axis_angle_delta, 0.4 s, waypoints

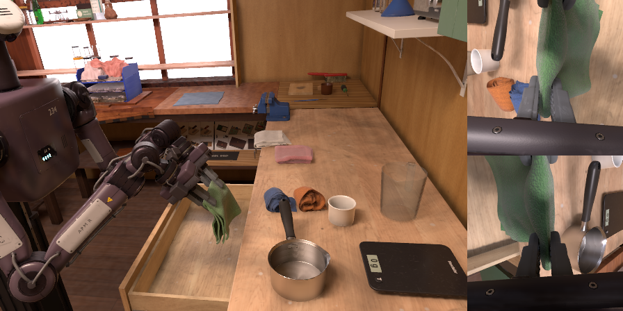R 554 -30 1023, 67 13 -73, 74 -2 68, 10. L 559 63 1023, 66 -16 -73, -74 2 -67, 12. Base. Camera 746 -791 1514, -14 90 -42, 99 12 -7

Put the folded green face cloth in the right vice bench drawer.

right position: 2.4 -3.6 -11.2; rotation: 0.00 1.00 -0.06 4.1; gripper: 0.6
left position: 2.2 -3.7 -11.2; rotation: 0.03 1.00 0.01 3.9; gripper: 0.6
